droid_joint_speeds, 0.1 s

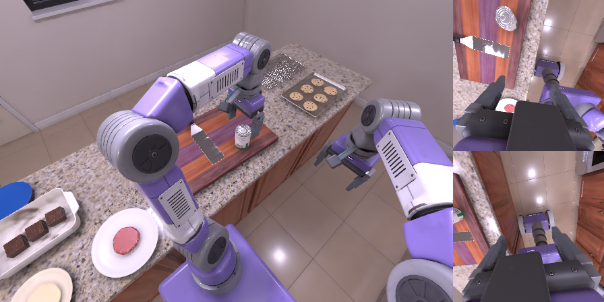R joints -42 34 -5 75 -13 83 40, 425 57 344, 0 0 -100, 0 -100 0, 94. L joints 15 -7 6 97 -19 87 -9, 322 337 390, 0 0 -100, 0 -100 0, 94. Torso joints 325. Camera 16 55 839, 37 43 -82, 76 -64 0

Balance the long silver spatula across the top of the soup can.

[0.00, 0.00, 0.00, 0.00, 0.00, 0.00, 0.00, 0.00, 0.00, 0.00, 0.00, 0.00, 0.00, 0.00, 0.00, 0.03, 0.000]
